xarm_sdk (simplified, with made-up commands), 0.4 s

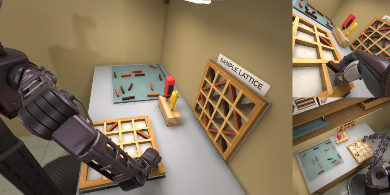R 134 -597 43, 26 1 -97, 96 -10 25, 8, tips 12 30 105, 19 51 105, 5 50 105, -8 36 48, -18 35 44. Base. Camera -169 -704 614, 72 33 -61, 45 -89 5
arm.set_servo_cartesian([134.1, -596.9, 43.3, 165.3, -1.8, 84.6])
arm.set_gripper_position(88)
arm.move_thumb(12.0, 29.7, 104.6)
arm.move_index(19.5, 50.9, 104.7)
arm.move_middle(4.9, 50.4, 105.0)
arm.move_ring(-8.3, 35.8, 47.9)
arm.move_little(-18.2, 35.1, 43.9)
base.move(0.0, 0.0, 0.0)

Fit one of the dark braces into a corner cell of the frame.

arm.set_servo_cartesian([133.9, -596.2, 39.8, 171.2, 0.3, 84.6])
arm.set_gripper_position(0)
arm.move_thumb(11.6, 36.5, 102.7)
arm.move_index(19.5, 48.4, 104.1)
arm.move_middle(5.3, 47.2, 103.8)
arm.move_ring(-8.4, 35.6, 48.1)
arm.move_little(-17.6, 34.2, 44.7)
base.move(0.1, 0.1, 0.0)
